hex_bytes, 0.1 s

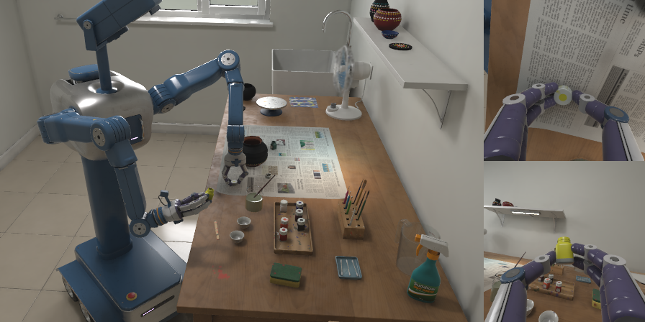R -108 820 1191, 92 -37 15, 9 -18 -98, 19, tips 0 -18 144, 12 18 146, -12 18 146. L -17 1012 1596, -1 100 4, 98 0 20, 19, tips 0 19 144, 12 -17 146, -12 -18 145. Camera 1028, 1 50 87, 100 -1 0

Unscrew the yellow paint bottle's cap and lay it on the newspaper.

800800800800800800F7E800800800800800800800800800800800800800800800A5380081F8038007E07FF8007E5802
